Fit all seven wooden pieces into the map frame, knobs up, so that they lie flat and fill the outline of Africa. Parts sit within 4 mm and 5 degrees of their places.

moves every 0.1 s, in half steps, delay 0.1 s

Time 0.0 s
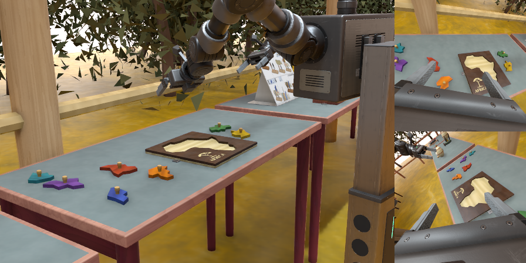C515 R553557726437547438441522577110e656544769 L478560617460554574587498548110e525482521

hold
L500502500
L492512497496504501500e495512498
L482532492489510504500e488530492
L471554485481516507500e480550488
L461574481476520509500e470568490
L453592479471526509500e459584499
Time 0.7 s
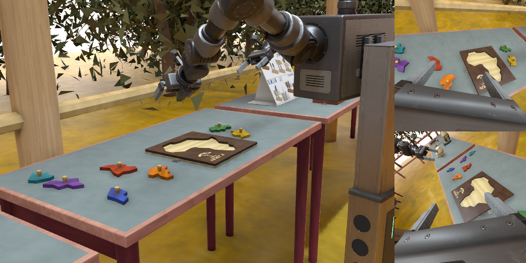C515 R553557726437547438441522577110e656544769 L475566616463558573590504543110e523488520

L451602484466534507500e451592506
L456608491465540503500e444600517
L462602502466544500500e436598535
L472592511469546497500e433590549
L481576518470548494500e431580565
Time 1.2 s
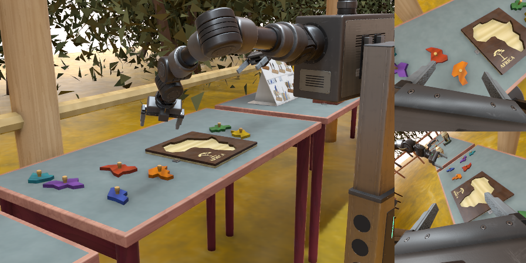C515 R553557725437547438441522577110e656544768 L463591613481575563598516510110e510511523

L490556523475546490500
L498534529480544488500
L503518529484540487500
L506504526487534488500e456520570
L506494521492526490500
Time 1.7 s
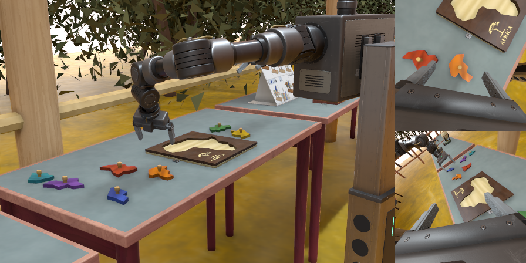C515 R553557726437547438441522577110e656544769 L461604618508586551596508471110e494527541

L506490515496516495500
L507496506497508497500
hold
hold
hold
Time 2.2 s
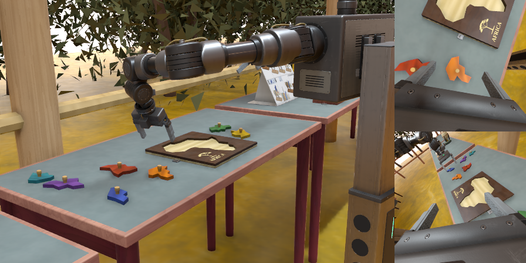C515 R553557726437547438441522577110e656544769 L462603622522587543590500455110e489528549

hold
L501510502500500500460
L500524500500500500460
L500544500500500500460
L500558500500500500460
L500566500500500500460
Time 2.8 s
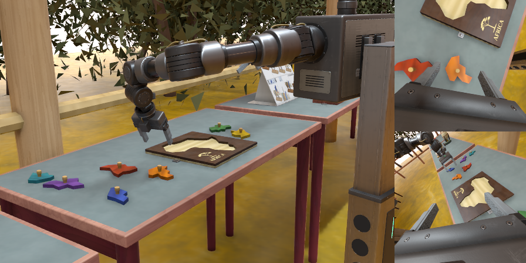C515 R553557726437547438441522577110e656544769 L462608622521587543590500456083e489529550

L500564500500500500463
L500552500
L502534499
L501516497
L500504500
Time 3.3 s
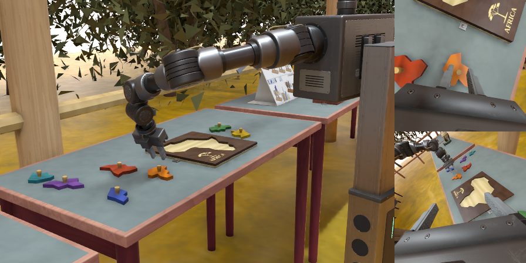C515 R553557726437547438441522577110e656544769 L462621622522587543589500455032e488534553

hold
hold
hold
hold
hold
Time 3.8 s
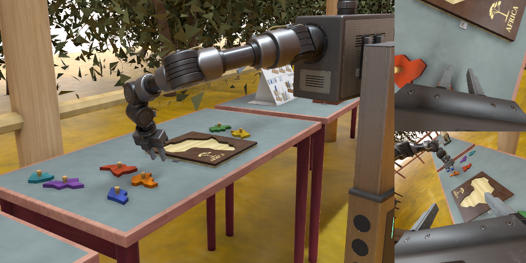C515 R553557726437547438441522577110e656544769 L462623622522587543590500455032e488535553

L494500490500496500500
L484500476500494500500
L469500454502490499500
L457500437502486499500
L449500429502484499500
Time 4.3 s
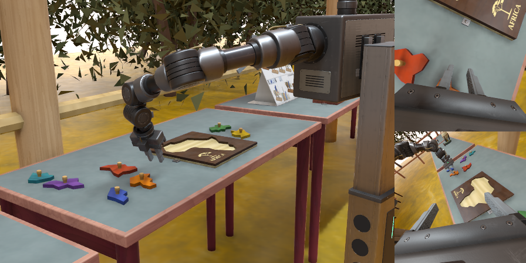C515 R553557726437547438441522577110e656544769 L459623618520587544591500459032e489534551

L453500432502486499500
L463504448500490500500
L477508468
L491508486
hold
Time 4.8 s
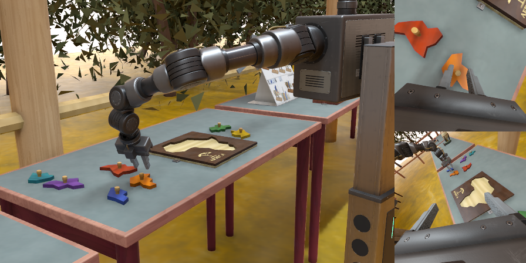C515 R553557725437547438441522577110e656544769 L448623603516587547595500468032e490534549

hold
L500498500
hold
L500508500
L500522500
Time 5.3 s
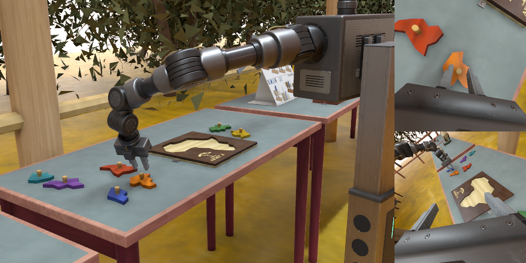C515 R553557726437547438441522577110e656544769 L448624603516587547595500468032e490534549

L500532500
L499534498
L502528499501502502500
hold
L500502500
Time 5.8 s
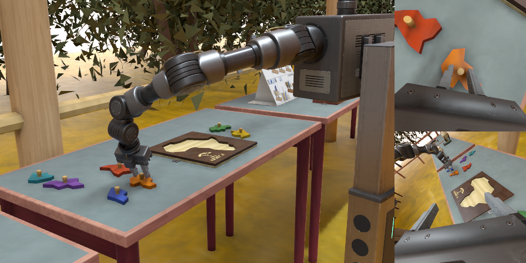C515 R553557726437547438441522577110e656544769 L448631603516587547595500467032e489537552

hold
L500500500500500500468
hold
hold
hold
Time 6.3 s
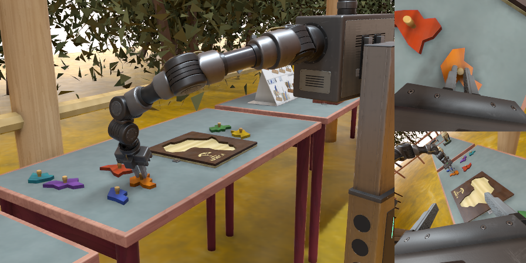C515 R553557726437547438441522577110e656544769 L448631603516587547595501467016e489537552

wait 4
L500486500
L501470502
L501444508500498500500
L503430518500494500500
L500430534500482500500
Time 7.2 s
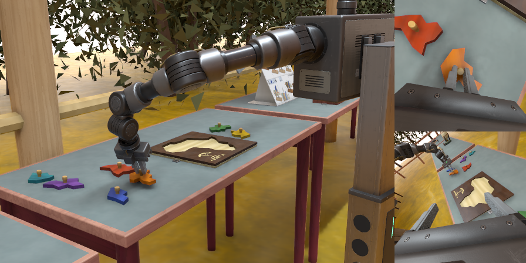C515 R552557726437547438441522577110e656544769 L448626603515587547595501468015e490535550

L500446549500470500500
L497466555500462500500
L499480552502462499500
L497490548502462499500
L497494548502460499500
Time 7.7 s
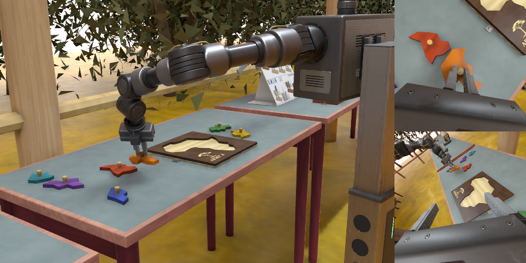C515 R553557726437547438441522577110e656544769 L448614614503587549600501492015e492530545

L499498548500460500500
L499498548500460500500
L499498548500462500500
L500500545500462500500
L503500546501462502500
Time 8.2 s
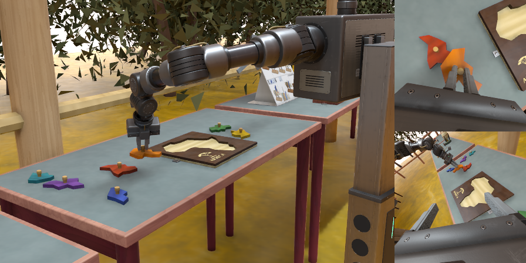C515 R553557726437547438441522577110e656544769 L447613626487587548596500527015e491531546

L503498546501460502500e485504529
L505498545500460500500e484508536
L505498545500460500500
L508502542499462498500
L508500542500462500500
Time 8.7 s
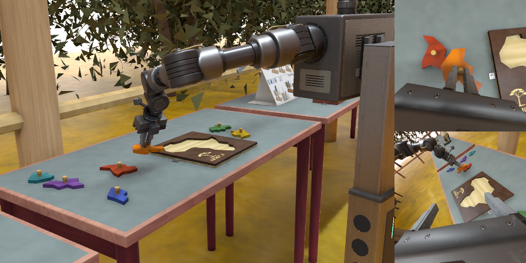C515 R553557726437547438441522577110e656544768 L448613638471587540581500558015e488534554

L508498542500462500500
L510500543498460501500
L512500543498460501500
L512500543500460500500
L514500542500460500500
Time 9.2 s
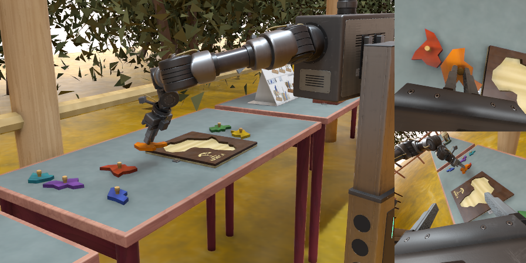C515 R553557726437547438441522577110e656544768 L450613649459587527557501582015e483539569

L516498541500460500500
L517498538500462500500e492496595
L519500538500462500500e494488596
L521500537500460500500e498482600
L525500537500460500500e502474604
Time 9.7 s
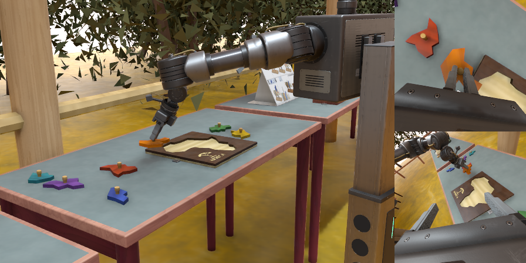C515 R553557726437547438441522577110e656544768 L454613659452587512526500597015e481540591

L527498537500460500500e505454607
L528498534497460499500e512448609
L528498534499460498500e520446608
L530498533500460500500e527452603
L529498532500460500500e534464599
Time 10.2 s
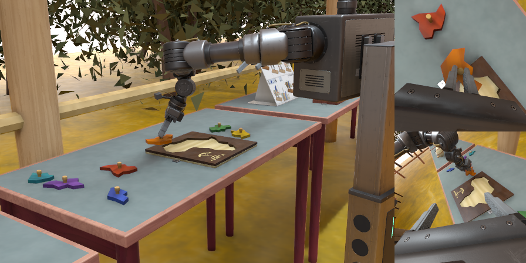C515 R553557726437547438441522577110e656544768 L460613668451587495491501600015e483530618

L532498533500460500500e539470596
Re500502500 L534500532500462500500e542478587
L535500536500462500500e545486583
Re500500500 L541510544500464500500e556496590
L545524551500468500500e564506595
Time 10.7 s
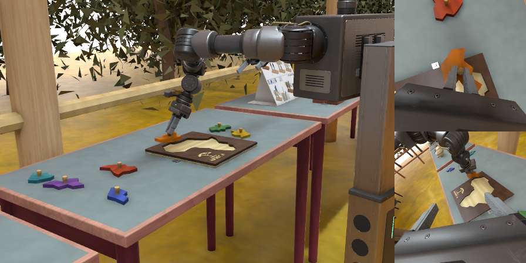C515 R553557726437547438441522577110e656544768 L468613677456587479458501591015e493523641

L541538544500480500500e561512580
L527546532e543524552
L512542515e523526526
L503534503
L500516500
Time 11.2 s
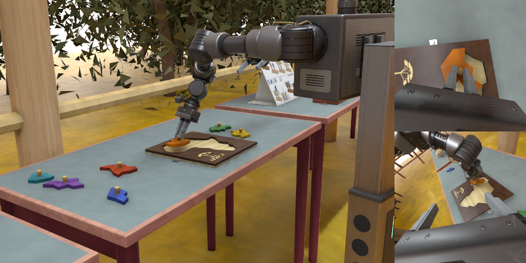C515 R553557726437547438441522577110e656544768 L476623686460587472444501583015e505527657

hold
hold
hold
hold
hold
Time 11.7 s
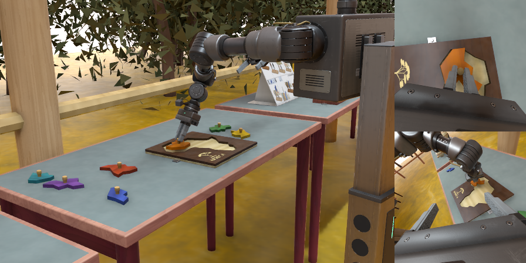C515 R553557726437547438441522577110e656544768 L476625686460587472444501583015e506528658

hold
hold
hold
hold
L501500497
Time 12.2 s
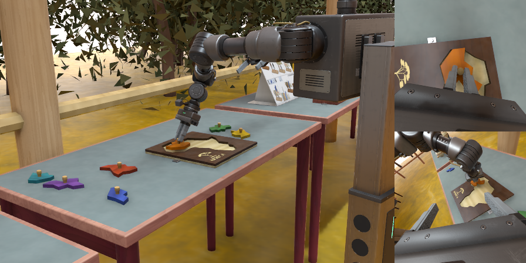C515 R553557726437547438441522577110e656544768 L476625686460587472444501583015e506528658

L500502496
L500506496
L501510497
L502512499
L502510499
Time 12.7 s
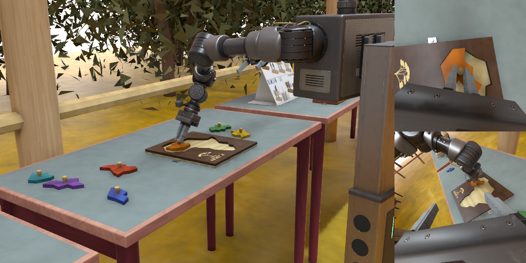C515 R553557726437547438441522577110e656544768 L476626686460587472444501583015e505529657

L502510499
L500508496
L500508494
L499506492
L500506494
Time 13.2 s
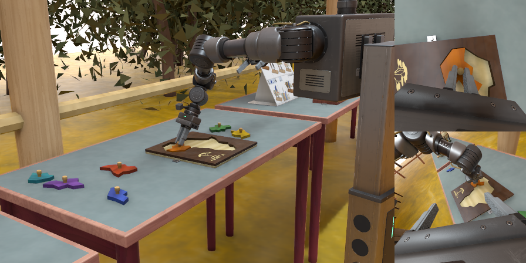C515 R553557726437547438441522577110e656544768 L477628685460587472444501583015e506531657

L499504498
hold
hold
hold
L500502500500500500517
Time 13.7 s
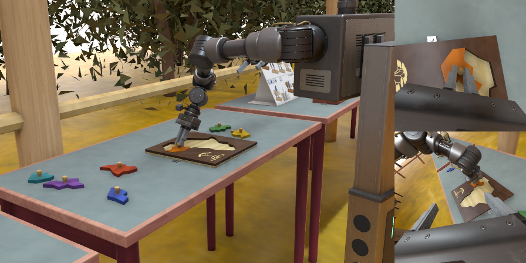C515 R553557726437547438441522577110e656544768 L476629684459587472444501583015e505531657

hold
hold
hold
L502496499
L502484499
L499468496
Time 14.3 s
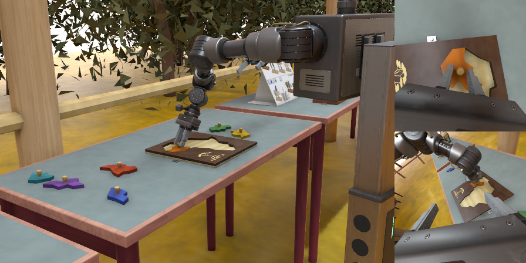C515 R553557726437547438441522577110e656544768 L477629684459587472444501583032e505531657

L491450482
L483442462
L471456430500498500500
L463476403498496501500
L458492390
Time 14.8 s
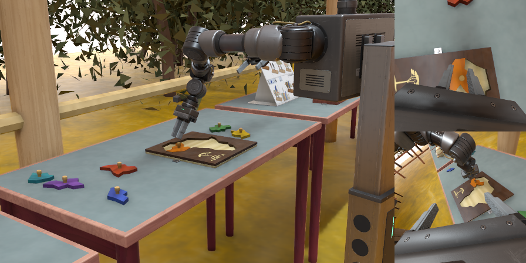C515 R553557726437547438441522577110e656544768 L474618677459587472444500583032e498522649

L457496392500496500500e451478412
L457498392500496500500
L459498394498496501500
L459498394498496501500
L458500392500496500500
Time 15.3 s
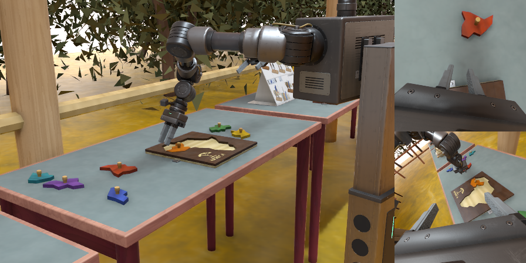C515 R553557726437547438441522577110e655545769 L462617650460587470442500581032e485518625

L456500391500496500500
L456500391498496501500e482494402
L457500392498496501500e488494406
L457498392499496503500
L459500394501496502500e497512392
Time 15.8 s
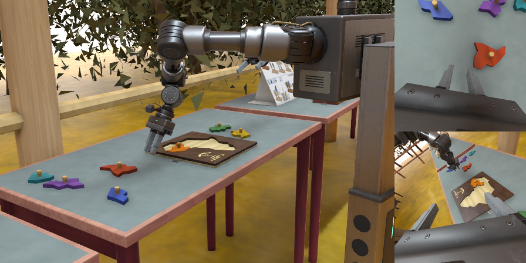C515 R553557726437547438440522577110e656544768 L451617622460586468439501579032e480516600

L458498392500496500500e504514387
L458498392500496500500e511516389
L457498392501496502500e513520394
L458502392499496503500e523526397
L457504394499496503500e525524409
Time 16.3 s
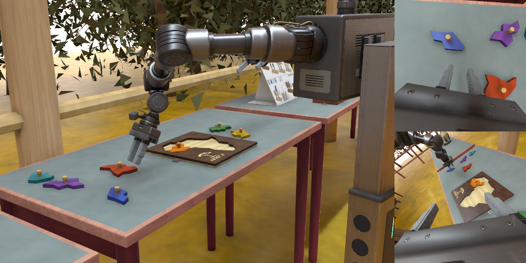C515 R553557726437547438441522577110e656544768 L441617595461586467436500577032e481519572

L461512404e525522426
L466522417500498500500e522522446
L480530448e511518472
L491530476e503512497
L497520493e500508500
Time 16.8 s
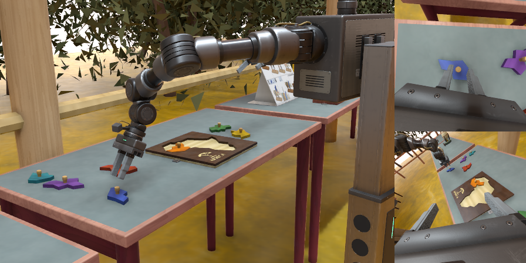C515 R553557725437547438441522577110e656544768 L431621572462586466434500575032e486525556

L500506500e501506502
hold
hold
L500502500
L501514502
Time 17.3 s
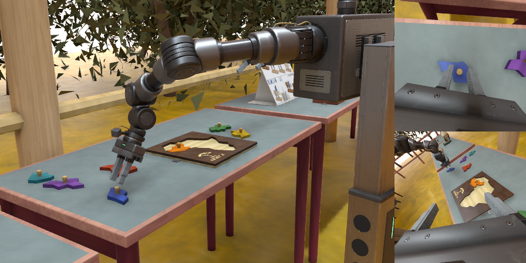C515 R553557726437547438441522577110e656544768 L431624571461586466434500575032e486526556

L500528504
L501534504
L501532502501500502500
L500518500
L500506500
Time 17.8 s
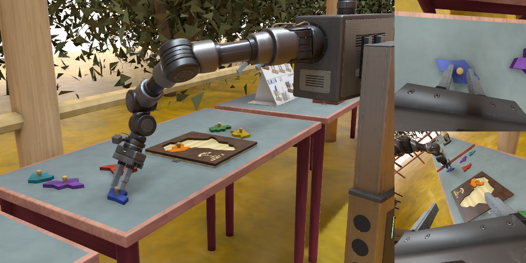C515 R553557726437547438441522577110e656544768 L431629572461586466434500575032e485529559

hold
L502500499500500500468
L500500500
hold
hold
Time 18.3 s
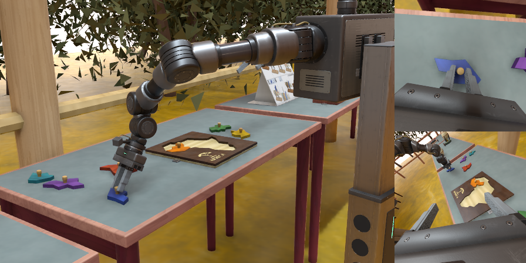C515 R553557726437547438441522577110e656544768 L431631572461585466434500575016e485529559

hold
hold
L500486500
L501470502
L503446507
L503432518
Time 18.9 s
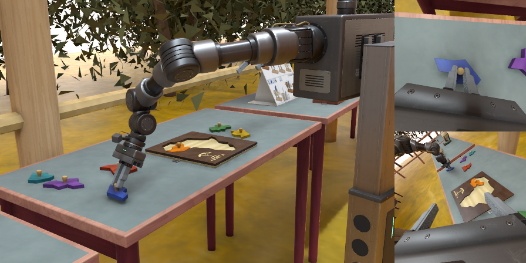C515 R553557726437547438441522577110e656544768 L431627572461586466434500575015e486528558

L503430546500504500500
L503440576500508500500
L503460602500512500500
L504482612498514501500e474490577
L508496615498516501500e475492585
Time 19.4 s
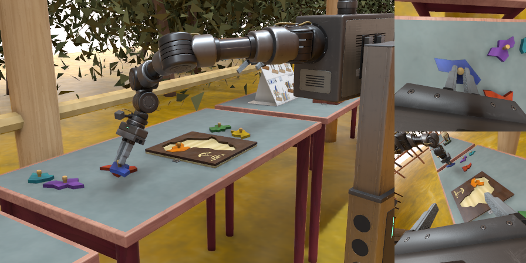C515 R553557725437547438441522577110e656544768 L432613589459586469439499579015e484523561

L508498617500516500500e477494586
L511500613500516500500e484500586
L515500612500516500500e485500585
L518500613500516500500
L520498612500516500500
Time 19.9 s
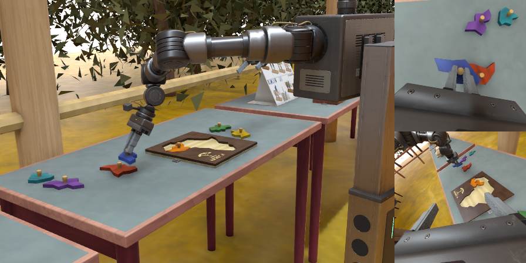C515 R553557726437547438441522577110e656544768 L435613618454585475451500587015e479522584

L524500613500518500500
L528500611500518500500
L532498610502516499500e509498584
L535498609502516499500e514484591
L538498605500516500500e518486592
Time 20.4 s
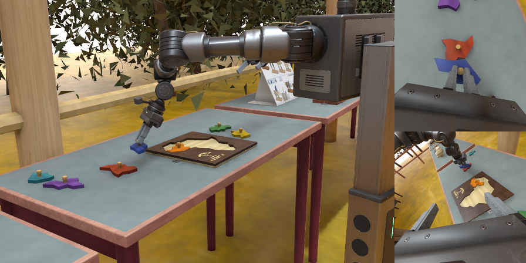C515 R553557726437547438441522577110e656544768 L441613646452586482464500593015e480523605

L542498604500516500500e521492588
L549498601500516500500e523500581
L554498601501516502500
L555500599500516500500
L554502597500516500500
